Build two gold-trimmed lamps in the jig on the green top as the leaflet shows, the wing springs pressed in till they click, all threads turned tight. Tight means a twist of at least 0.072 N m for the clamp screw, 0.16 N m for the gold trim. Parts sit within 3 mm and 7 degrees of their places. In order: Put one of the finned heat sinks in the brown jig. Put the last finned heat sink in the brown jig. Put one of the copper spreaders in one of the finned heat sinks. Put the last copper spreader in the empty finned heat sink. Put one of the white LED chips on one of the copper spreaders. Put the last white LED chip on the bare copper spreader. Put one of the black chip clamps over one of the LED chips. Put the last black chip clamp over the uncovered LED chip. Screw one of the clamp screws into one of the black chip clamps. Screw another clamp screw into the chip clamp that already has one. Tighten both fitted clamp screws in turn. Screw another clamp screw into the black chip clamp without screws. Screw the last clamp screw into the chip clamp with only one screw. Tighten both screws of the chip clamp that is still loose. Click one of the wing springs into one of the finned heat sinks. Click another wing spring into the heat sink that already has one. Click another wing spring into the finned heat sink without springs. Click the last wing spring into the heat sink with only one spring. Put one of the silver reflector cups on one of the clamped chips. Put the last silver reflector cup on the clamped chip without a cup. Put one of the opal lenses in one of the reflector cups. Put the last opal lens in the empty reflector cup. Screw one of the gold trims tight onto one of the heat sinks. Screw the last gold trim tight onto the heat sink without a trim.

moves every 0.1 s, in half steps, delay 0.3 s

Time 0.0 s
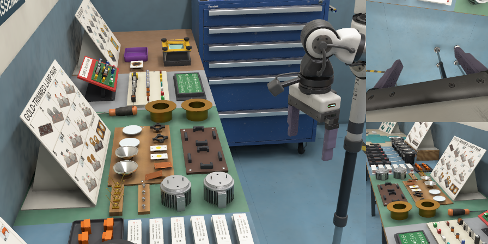C526 R564628479500600500461499592110e653591479

hold
B504500495
B512500482
B524500464
B535500449
B541499440
B542499438
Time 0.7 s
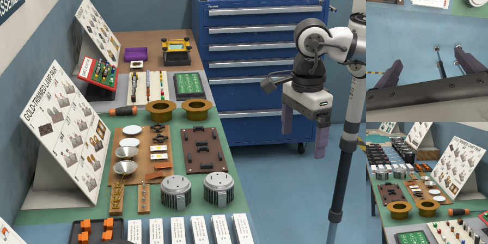C526 R551628485499600501468499595110e643591478

B539499442
B532500453
B521500468
B509500486
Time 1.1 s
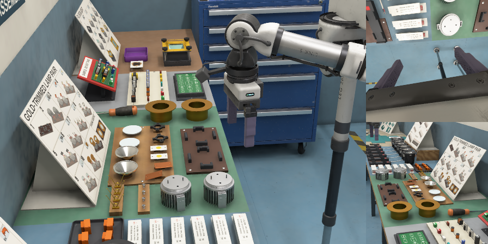C526 R522628501500600501483499599110e608590481

hold
hold
hold
hold
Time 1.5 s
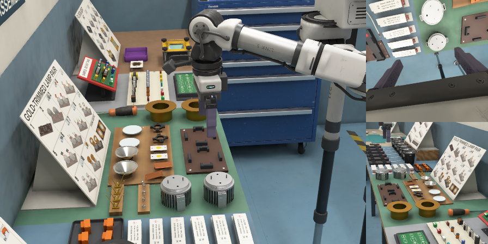C526 R512628509500600500489500599110e597590483

hold
hold
R502520505
R507544512
R512568517502502499500
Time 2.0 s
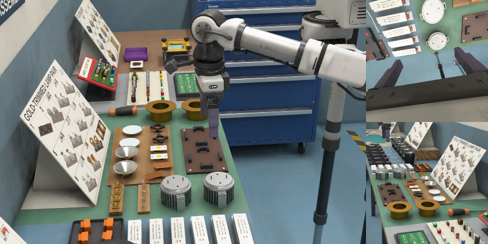C526 R512628508500600501489499599110e597591483

R514582522
R515592524
R518592525500502500500
R517586523502502499500
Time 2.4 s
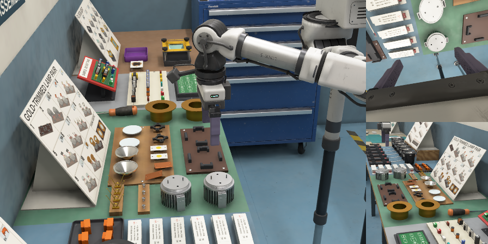C526 R514641512500600501489499599110e599597482

R513578520502502499500
R509560516
R507540510
R502520505
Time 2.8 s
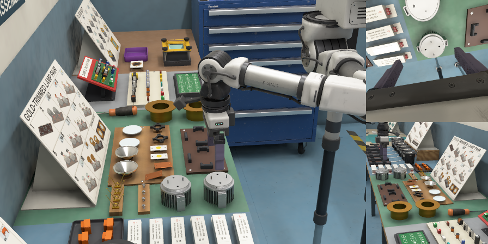C526 R517658516501600502490498599110e601607482

R501506502
hold
hold
hold
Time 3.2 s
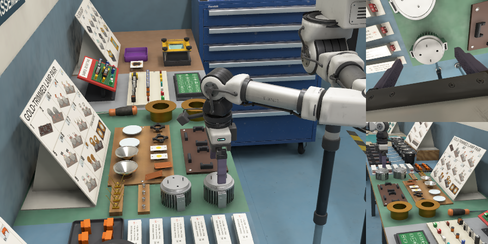C526 R518665518501600502491498600110e602609482

R503518501
R504538505
R504552505
R502556504502498499500
R501548502
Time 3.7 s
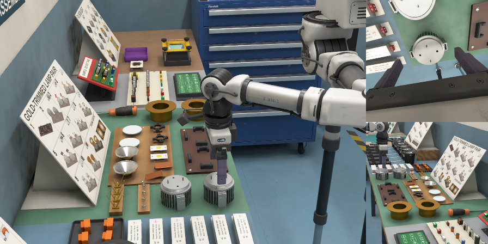C526 R519668518501600502491498600110e602611482

R500536500500498500500
R500522500
hold
R500502500
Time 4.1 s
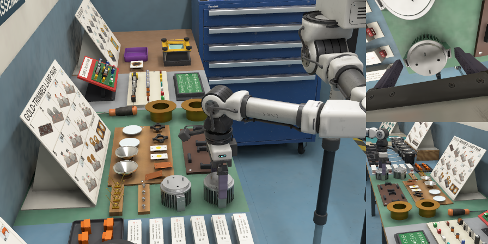C526 R519679519501600502489498599110e602616482

R500500500500500500478
hold
hold
hold
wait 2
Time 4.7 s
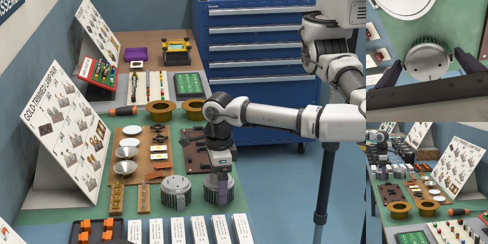C526 R519680519501600502489498599110e602616482

hold
hold
R499484513
R496468530500502500500
R493462558e462492499
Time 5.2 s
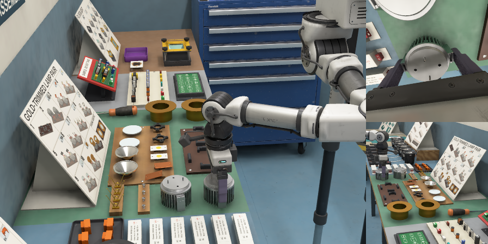C526 R519680519501600502489498599098e602616482

R490466583
R489474599500502500500
R489482601
R488486601500502500500
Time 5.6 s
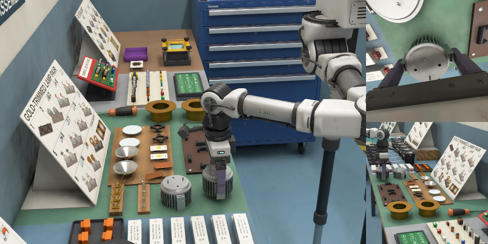C526 R518674527501600502490498599098e595614482

R488488601
R488490603e402508521
R488492603500502500500
R488494603
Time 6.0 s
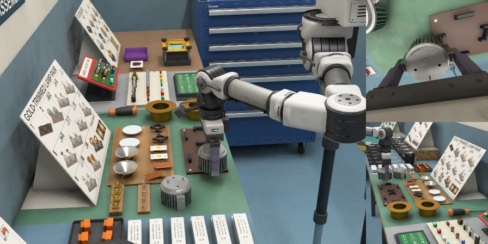C526 R515671552502600501491499600098e576613484

R488494601501502502500
R488496601
R488496601502502499500
R488500597
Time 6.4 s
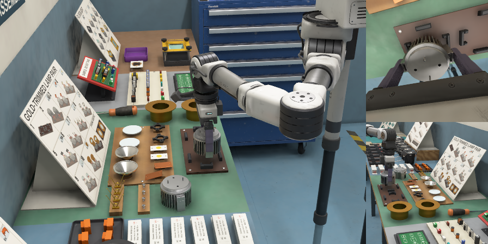C526 R513670571502600501492499600098e553614492

R490502587500502500500e421508565
R492504567501502502500
R495504544
R498502520
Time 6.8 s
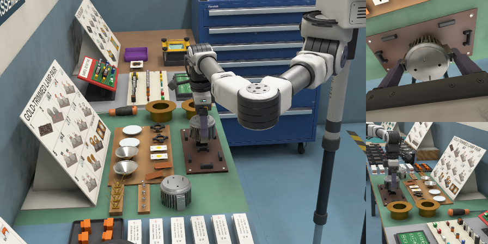C526 R510670594502600501493499600098e534614506

R501500506
hold
hold
R500506504
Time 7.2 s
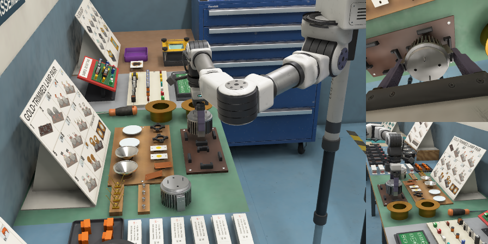C526 R510671600501600502494498600098e529615510

R501512508
R501514506
R499510503
R500510500
R500514500
